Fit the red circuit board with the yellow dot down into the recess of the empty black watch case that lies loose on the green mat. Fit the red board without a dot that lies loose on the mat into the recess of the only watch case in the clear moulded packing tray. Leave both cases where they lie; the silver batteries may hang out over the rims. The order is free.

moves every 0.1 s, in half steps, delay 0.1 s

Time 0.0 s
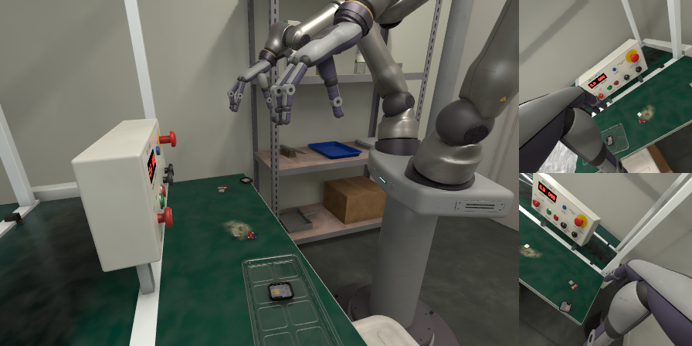C520 R493526476499600499406499467106t516488636i528615637m506616638r482616634 L524520373500600500594500533106t517512636i528385637m505384638r482384634

hold
Rm500498500
Rm500480500r501490502
Rm500458495r504459498
Rm500436476r506431479
Rm500442461r505432459
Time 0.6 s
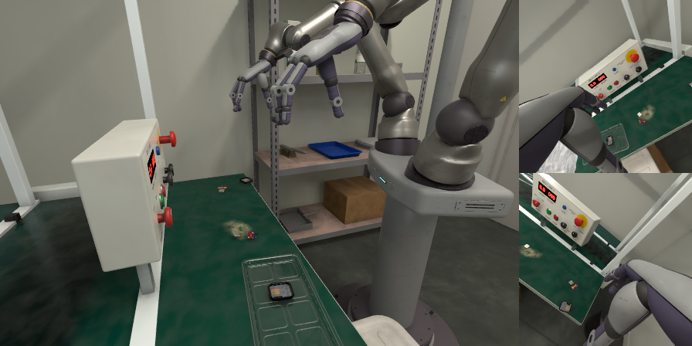C520 R493526476499600499406499467095t516488636i528615637m505585636r485589635 L524520373500600500594500533106t517512636i528385637m506384638r482384634

Rm500464467r503459464
Rr501483474
Rr500495488
Ri500499500m500499498r500497492
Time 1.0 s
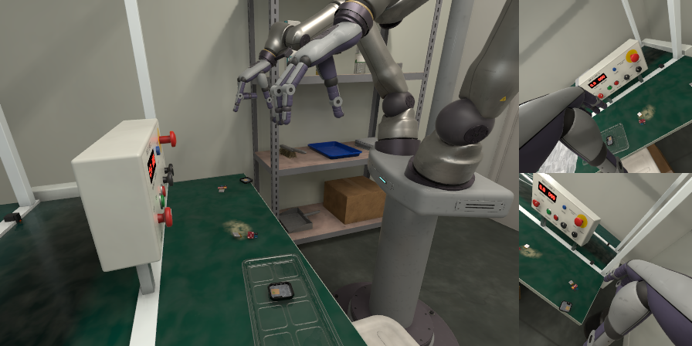C520 R493526476499600499406499467072t517488636i528615637m505537600r489533594 L524520373500600500594500533106t517512636i528385637m506384638r482384634

R495512495500502500500t500506501i499494501
R486532488500504500500t500511501i499488501
R478552480502508500500t500512501i499486501
R473562475501512502500t500512500i499489500
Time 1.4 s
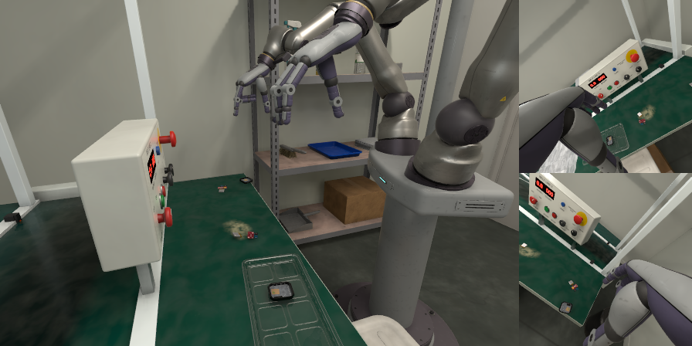C520 R492530474499600499405499469059t517496637i527606639m506536599r489531588 L524520373500600500594500533106t517512636i528385637m505384638r482384634

R472566473501514502500t500510498i499490496
R472566473501514502500t500510493i499490490
R470570470501516502500t500511485i499488481
R469576468501518502500t500513482i499488480
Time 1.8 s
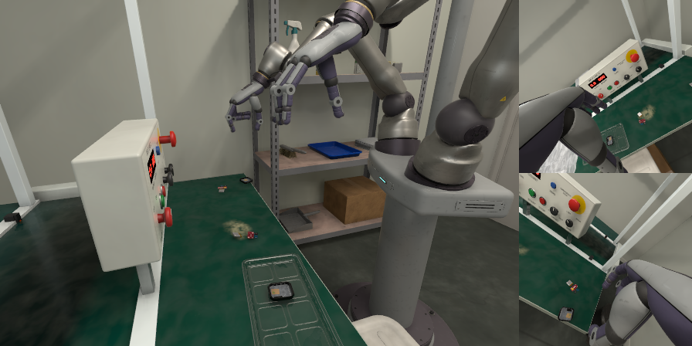C520 R486545468499600501402499478037t517510633i526591632m505536599r489531588 L524520373500600500594500533106t517512636i528385637m506384638r482384634

R463582464503520503500t500511485i499489485
R460590462503524503500t500501498i500499500
R458594459501524502500t501507497i500494495m500499496r500499497
R458596459501522504500t500504497i500498498m500500501r500500501
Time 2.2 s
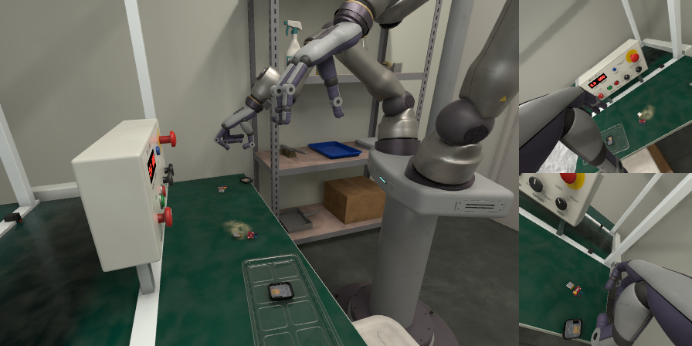C520 R477566459499600504400499496021t517521619i526580617m506536598r489531587 L524520373500600500594500533106t517512636i528385637m505384638r482384634

R460590460501518502500t500501497i500499497m500500501r500500501
R464572462501512502500t499500498i500499500
R470552470501508502500t500504499i499494498m500499498r500500497
R480526481t500502499i500499500m500501500r500501500
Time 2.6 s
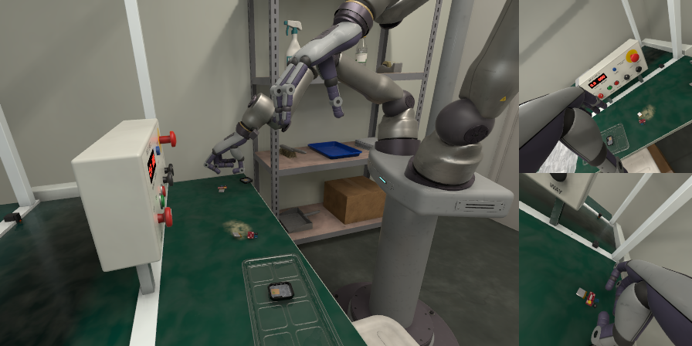C520 R470581452498600505400498506016t517524615i526577614m505536599r489530588 L524520373500600500594500533106t517512636i528385637m506384638r482384634

R490508489t500504499i500497499m500500499r500500499
R495500497t500499500i500503501m500501501r500500502
hold
Rt500498500m500500501r500500501
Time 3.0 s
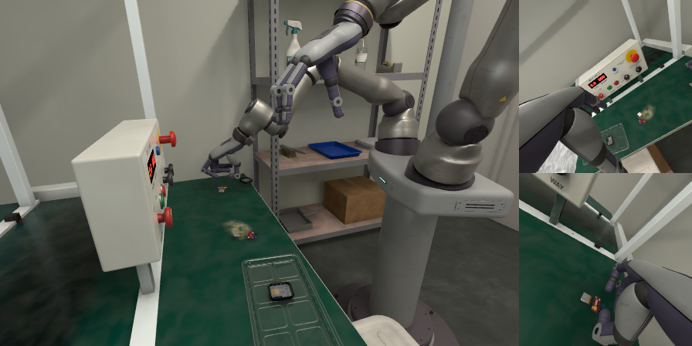C520 R468583450497600505400497506013t517527614i525576614m506537598r489531588 L524520373500600500594500533106t517512636i528385637m505384638r482384634

R500500500
hold
hold
R496514501
R493526502
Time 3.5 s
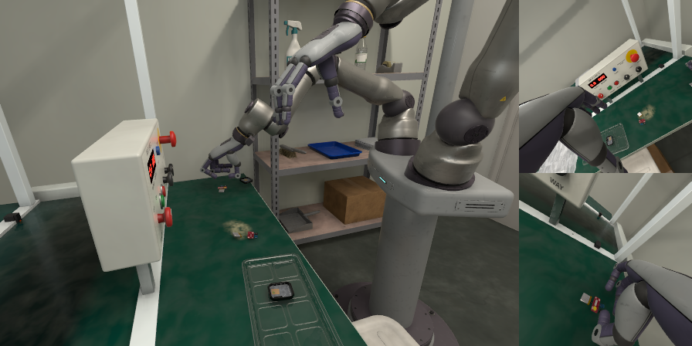C520 R468584450497600505400497506014t517526614i525577614m506536599r489531588 L524520373500600500594500533106t517512636i528385637m506384638r482384634

R494536501
R498536500
R500532500
R500522500
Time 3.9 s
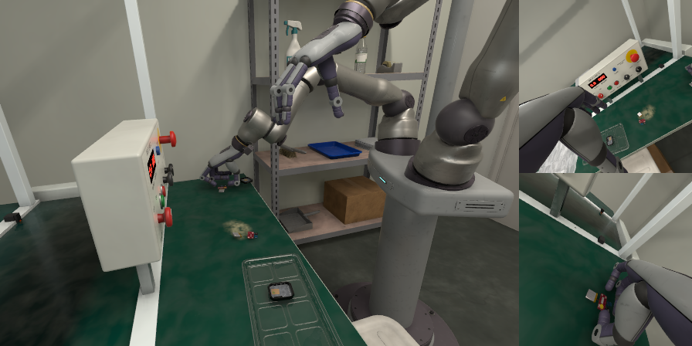C520 R467591451498600505400497506014t517526614i525577614m505536599r489531588 L524520373500600500594500533106t517512636i528385637m505384638r482384634

R500514500
R500512500
hold
hold
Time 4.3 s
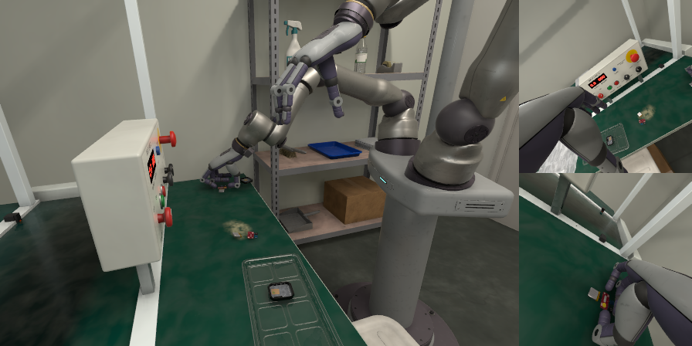C520 R467592450498600505400497506014t517526614i525577614m506536599r489531588 L524520373500600500594500533106t517512636i528385637m506384638r482384634

Rt501504499i500495500
hold
Rt501504499i500495500
Rt501505499i500495500
hold
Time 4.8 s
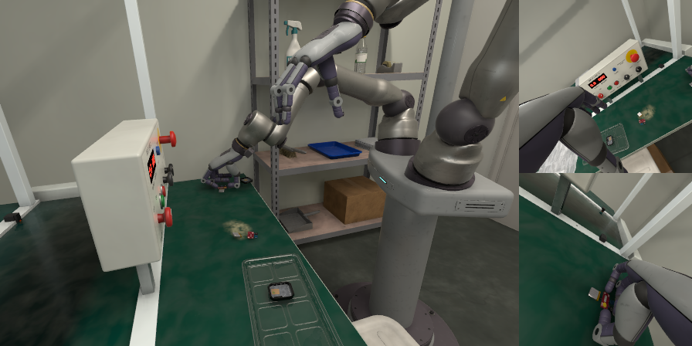C520 R467592450498600505400497507011t517527613i525573614m506536599r489531588 L524520373500600500594500533106t517512636i528385637m505384638r482384634

Ri500496501
Rt500499501i500501501
Rt501501500i500499500m500499498r500500498
Rt501503499i500498499m500498495r500498495
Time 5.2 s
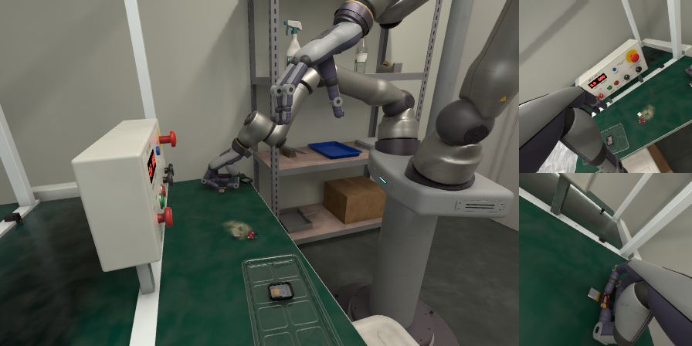C520 R467592450497600505400497507008t517529613i525570614m506536599r489531588 L524520373500600500594500533106t517512636i528385637m505384638r482384634

Rm500498495
Ri500497499m500498495r500499495
Rm500498495r500499495
Rm500498495r500499495
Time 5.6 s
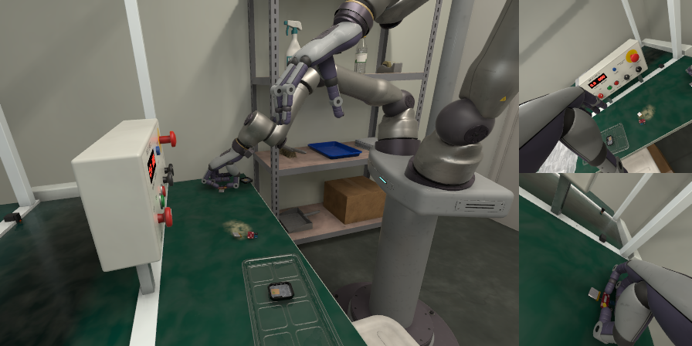C520 R467592451497600505400497506005t517530613i525570613m505534593r489529582 L524520373500600500594500533106t517512636i528385637m505384638r482384634

Rm500498495r500499495
Rm500499495r500499495
R500506502
R500502502m500500496r500500496
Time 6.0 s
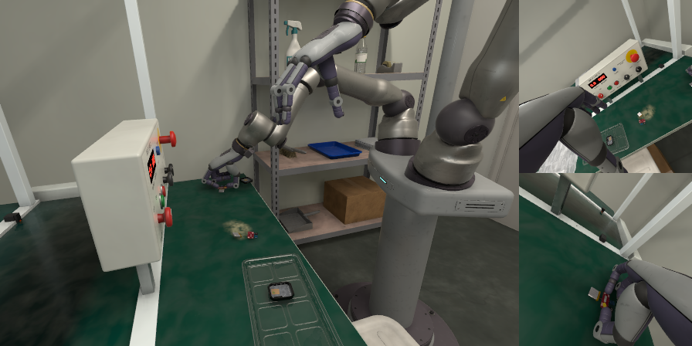C520 R467592451497600505400497506004t517530613i525570613m506532587r489528577 L524520373500600500594500533106t517512636i528385637m505384638r482384634

R500494500
R500484500t500502499m500500497r500501497
R500468500500504500500
R502454500500512500500
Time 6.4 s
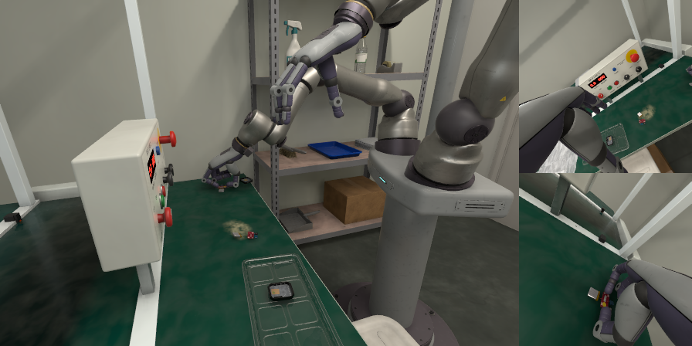C520 R467591451497600505400497506004t518531613i525570614m505532583r489528573 L524520373500600500594500533106t517512636i528385637m505384638r482384634

R507448504500524500500
R516456510500536498500
R522470518500546498500
R528484521500548498500
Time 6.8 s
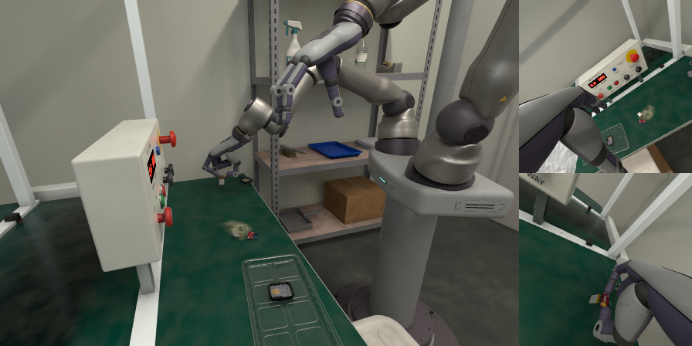C520 R468581452498600505403497523004t517531613i525570614m506532582r489529572 L524520373500600500594500533106t517512636i528385637m506384638r482384634

R531492524500548498500
R531494524500548498500
R529498524500548498500
R531500524502550499500
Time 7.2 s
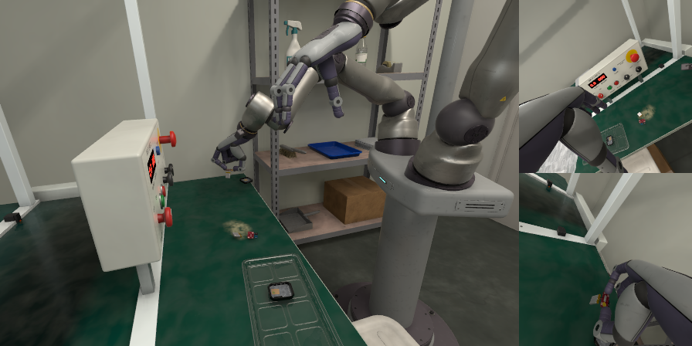C520 R475578457502600504420499560004t517531613i525570614m506532582r489529572 L524520373500600500594500533106t517512636i528385637m505384638r482384634

R533500526502550499500
R536502529500546498500
R533502526500536498500
R521502517500520498500
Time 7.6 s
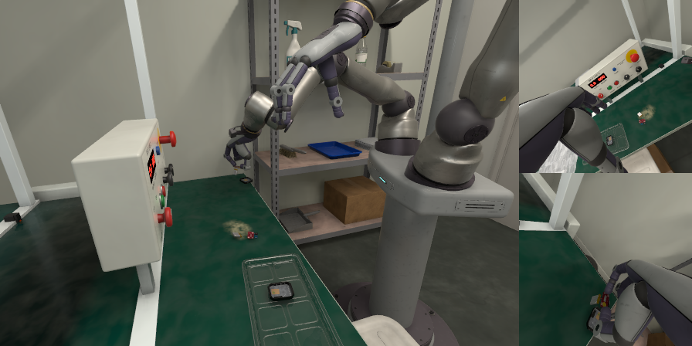C520 R483578463504600503445500584004t517531613i525570614m506532582r489529572 L524520373500600500594500533106t517512636i528385637m506384638r482384634

R510502509
R505502505
hold
hold
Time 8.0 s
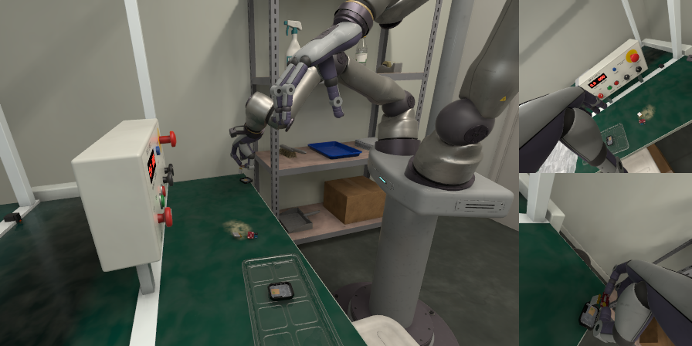C520 R485579465504600503450500587004t517531613i525570614m505532582r489529572 L524520373500600500594500533106t517512636i528385637m505384638r482384634

hold
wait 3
R491502486
R482508473
R476516463
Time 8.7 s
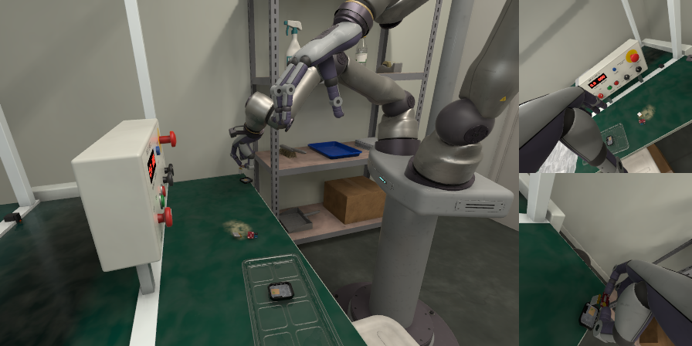C520 R484579463505600503450500587004t517531613i525570614m505532582r489529572 L524520373500600500594500533106t517512636i528385637m505384638r482384634

R475522465
R487526478
R502524499
R512518509
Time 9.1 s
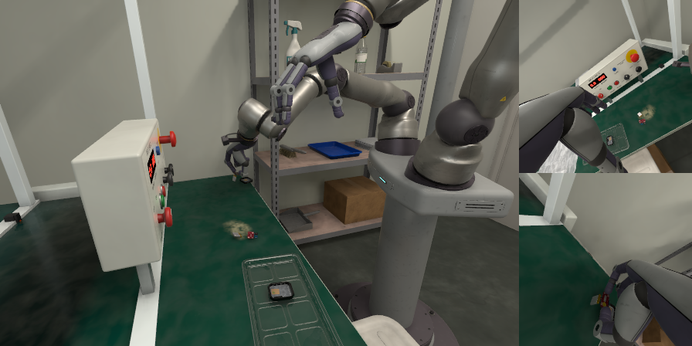C520 R480583458505600503450500587004t517531613i525570614m506532582r489529572 L524520373500600500594500533106t517512636i528385637m506384638r482384634

R516514512
R518512512
R518510512
R514510510500502500500
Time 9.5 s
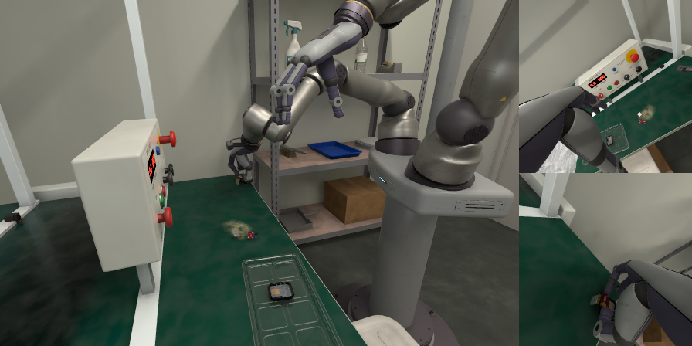C520 R484587460504600503450500587004t517531613i525570614m505532582r489529572 L524520373500600500594500533106t517512636i528385637m505384638r482384634

R511510507
R507510504
R503508503
hold
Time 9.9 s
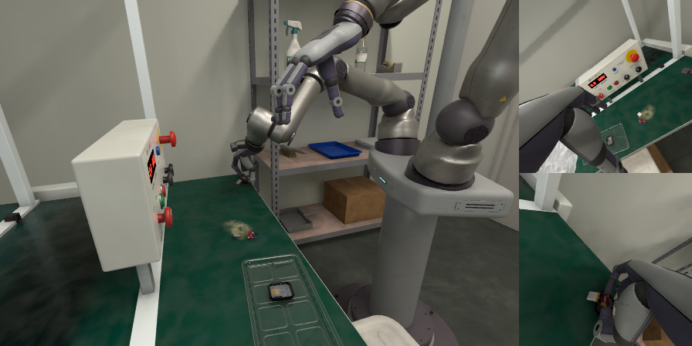C520 R486589462504600503451500587004t517531613i525570614m505532582r489529572 L524520373500600500594500533106t517512636i528385637m505384638r482384634

hold
hold
Ri500496498
Rt500501500i500498499
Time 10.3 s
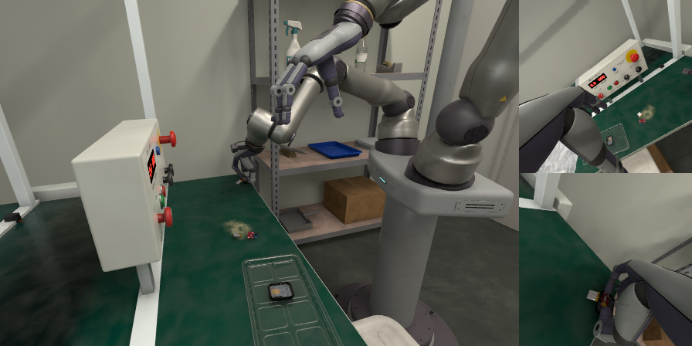C520 R486589462505600503451500587004t517531613i525570614m506532582r489529572 L524520373500600500594500533106t517512636i528385637m505384638r482384634

Rt500499500i500501500
hold
Rt500498500i500502500
Rt500498500i500503500m500501506r500500506
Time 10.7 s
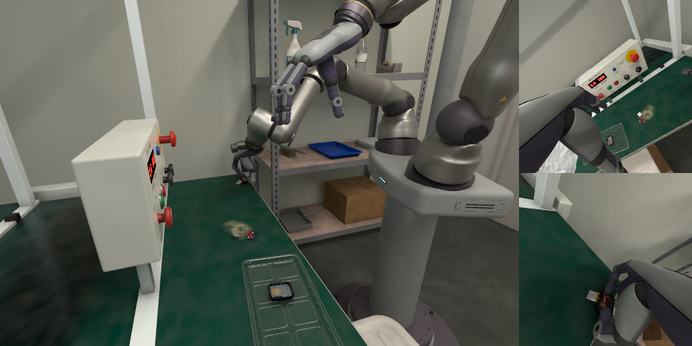C520 R486589462505600503451500587005t517530613i525571614m505532582r489529572 L524520373500600500594500533106t517512636i528385637m505384638r482384634

Rt500498500i500503500m500503510r500501510
Rm500503512r500502510
Rm500503509r500502509
Rm500502506r500501507
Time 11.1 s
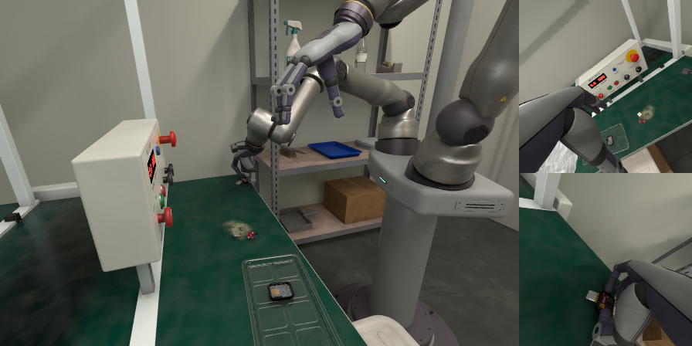C520 R486589462505600503451500587010t517528613i525574614m506535594r489530583 L524520373500600500594500533106t517512636i528385637m505384638r482384634

Rm500501504
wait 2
Rr500500501
Lm500508501r500502501
Lm500526500r502523502
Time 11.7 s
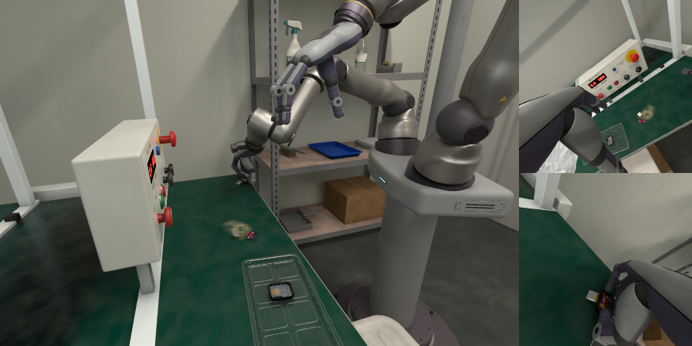C520 R486589462505600503451500587011t517528613i525574614m505536598r489530588 L524520373500600500594500533106t517512636i528385637m506385638r482384634

Lm500556487r505558490
Li500501500m500567464r506575465
Lm500548466r504558456
Lm500521478r502526471
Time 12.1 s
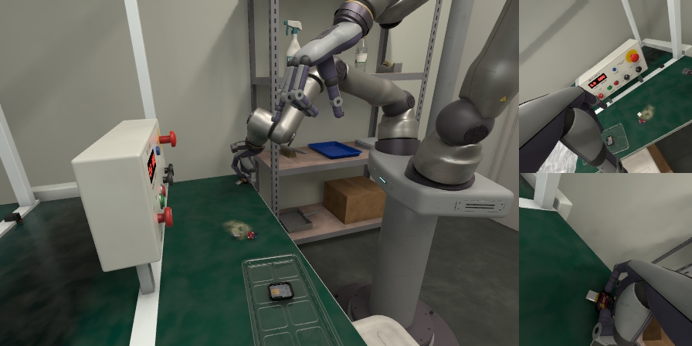C520 R486589462505600503451500587011t517528613i525574614m505536598r489530588 L524520373500600500594500533078t517512636i528386637m505451617r488453615

Lm500506490r500507489
Lm500504494r500503492
R500498500
R503490497
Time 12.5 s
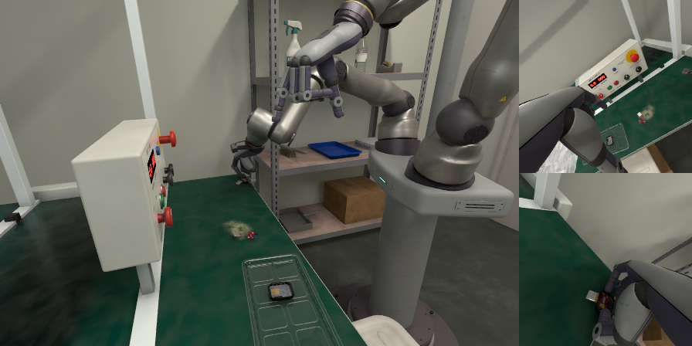C520 R486589462505600503451500587011t517528613i525574614m506536598r489530588 L524520373500600500594500533072t517512636i528386637m505463600r489468592

R506486493 Lm500500499
R514490483
R522500478
R516512483
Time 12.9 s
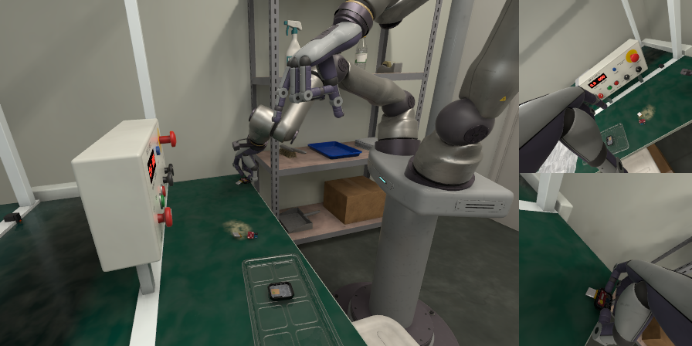C520 R489587458505600503451500587011t517528613i525574614m505536598r489530588 L524520373500600500594500533071t517512636i528386637m506464599r489469589

R508522492
R503520497
R500514500
hold
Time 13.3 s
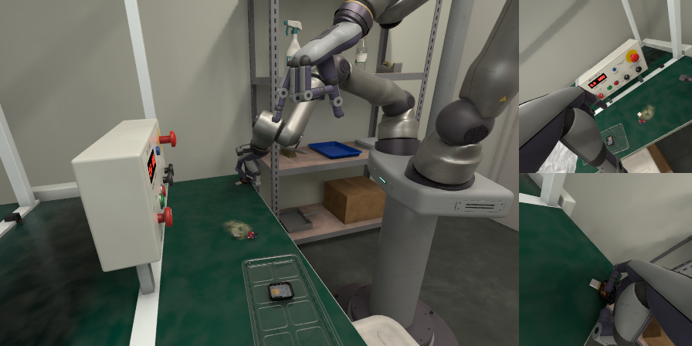C520 R490590457504600503451500587010t517528613i525574614m505536598r489530588 L524520373500600500594500533071t517512636i528386637m505464599r489469589

hold
R500502498i500502502 L498502500500502498500i500501500
R500492500t500499501i500504502 L492516500496508491500t500494501i499509501
R502476500i500504502 L485534501492514482500t500489501i499515501
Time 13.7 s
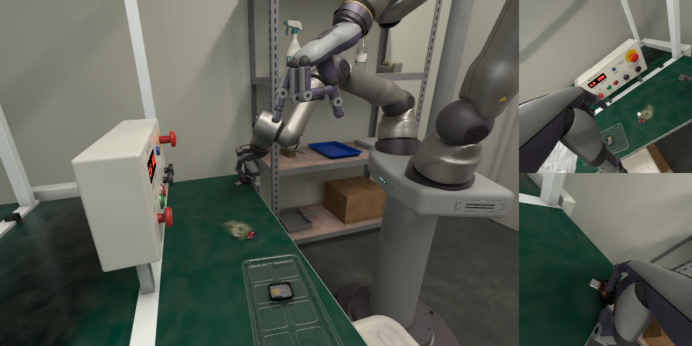C520 R489590457504600503451500587011t517528613i525575614m506536598r489530588 L523521373503600499595497531069t517511636i528389638m505464599r489469589

R505456503500496500500 L479548503492524473500t500487501i499514501
R513442505500492500500t500499500i500500499 L473556502491532469500t500488500i499512498
R529440517498486500500i500499499 L473558502491534467500t500490498i499511489
R547446526497480497500 L475554502493536468500t500490492i499512481
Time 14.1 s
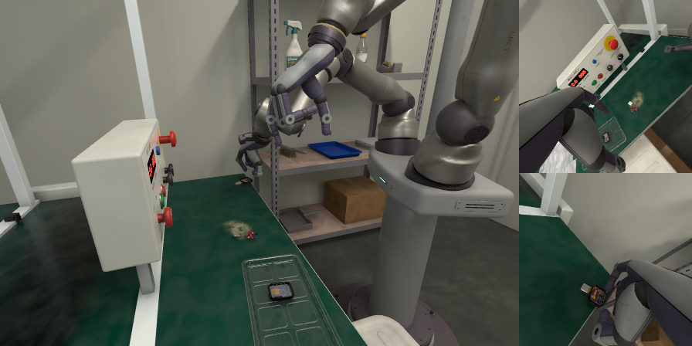C520 R493579459504600503446500584013t517527614i525577614m505536598r489530588 L519532373524597490597478511044t517495637i526407635m505464599r489469589

R551454527499482498500 L475552502497538470500t500489484i499512479
R542468520499486498500 L477550501500538473500t500487482i499511486
R526484512 L479548501504540474500t500488485i500503493
L479546501508540477500t500493493i500502498
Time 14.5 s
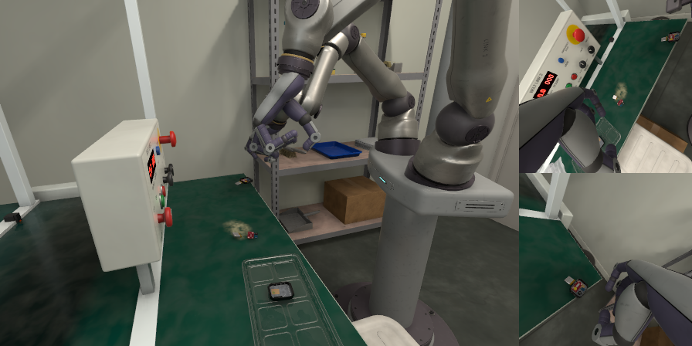C520 R501572463505600502437502578013t517526614i525576614m505536598r489530588 L515541373538591482591460488023t517481620i526420615m505464599r489469589

R500500500 L480546499511540482500t500496497i500502500
L479546501512540484500t500499500i500503499r500500499
L479544501515542487500t500495499i499506498m500501496r500501496
L479546501519544488500t500499499i500502499m500500499r500500499
